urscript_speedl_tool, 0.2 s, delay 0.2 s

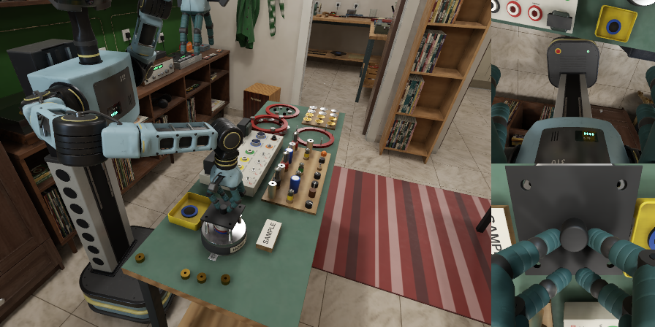R -39 549 612, 0 100 0, -94 0 35, 17, tips 19 -15 131, 19 17 131, -19 10 129, -19 -9 129. L -129 170 852, 0 100 0, -19 0 -98, 112, tips 19 66 131, 19 -66 131, -19 -66 131, -19 66 131. Base. Camera 680, 2 56 83, 100 -3 0

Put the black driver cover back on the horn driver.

speedl(in_tool([-0.001, 0.005, 0.017, 0.00, 0.00, 0.00]), a=5) # right
rq_move(252) # right
set_thumb([0.000, -0.016, 0.003]) # right
set_index([0.000, 0.021, 0.008]) # right
set_middle([0.000, 0.023, 0.008]) # right
set_ring([0.000, -0.027, 0.010]) # right
speedl(in_tool([0.000, 0.000, 0.000, 0.00, 0.00, 0.00]), a=5) # left
rq_move(0) # left
set_thumb([0.000, 0.000, 0.000]) # left
set_index([0.000, 0.000, 0.000]) # left
set_middle([0.000, 0.000, 0.000]) # left
set_ring([0.000, 0.000, 0.000]) # left
set_base([0.000, 0.000, 0.00])
